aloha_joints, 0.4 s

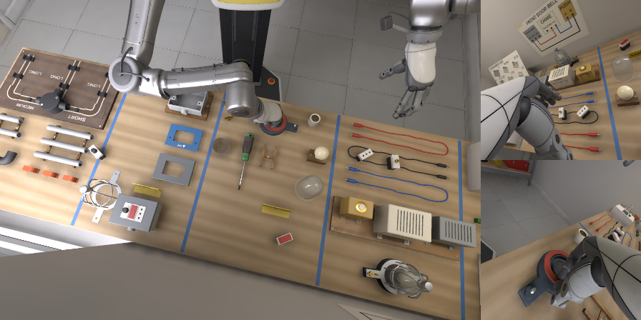R joints 57 31 -58 115 77 -73 -11, 496 52 882, -3 -8 -100, -14 99 -7, 0, tips 18 42 122, 19 62 124, 7 48 70, -11 45 62. L joints 111 102 -103 122 -103 64 -118, 512 379 1080, 0 0 -100, -97 -26 0, 104, tips 9 10 133, 25 -112 135, 6 -113 135, -11 -113 131. Torso joints 696. Base. Camera 865 -52 1675, -27 2 -96, 2 100 2
[1.939, 1.772, -1.804, 2.136, -1.799, 1.117, -2.055, 1.00, 0.009, 0.010, 0.133, 0.025, -0.112, 0.135, 0.006, -0.113, 0.135, -0.011, -0.113, 0.131, 0.997, 0.540, -1.010, 2.012, 1.344, -1.277, -0.198, 0.00, 0.018, 0.042, 0.122, 0.019, 0.062, 0.124, 0.007, 0.048, 0.070, -0.011, 0.045, 0.062, 0.696, 0.000, 0.000, 0.000]

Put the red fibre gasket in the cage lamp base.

[1.939, 1.773, -1.805, 2.136, -1.799, 1.116, -2.055, 1.00, 0.009, 0.010, 0.133, 0.025, -0.112, 0.135, 0.006, -0.113, 0.135, -0.011, -0.113, 0.131, 0.970, 0.550, -0.996, 2.012, 1.351, -1.246, -0.229, 0.00, 0.019, 0.046, 0.120, 0.020, 0.057, 0.122, 0.007, 0.048, 0.070, -0.011, 0.046, 0.062, 0.696, 0.000, 0.000, 0.000]
